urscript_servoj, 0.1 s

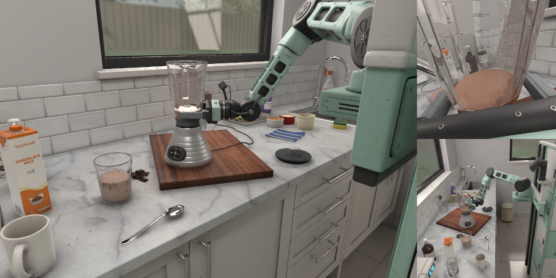R joints 40 76 33 103 97 57 -4, 807 -55 209, 63 77 -1, 77 -63 5, 105. Torso joints 929. Camera 23 506 422, 72 -62 -31, -65 -76 0
servoj([0.6975, 1.3285, 0.5716, 1.7952, 1.6992, 1.0014, -0.0703])
rq_move(12)
set_torso([0.929])

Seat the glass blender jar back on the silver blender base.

servoj([0.6942, 1.3371, 0.5676, 1.7948, 1.7024, 1.0085, -0.1347])
rq_move(35)
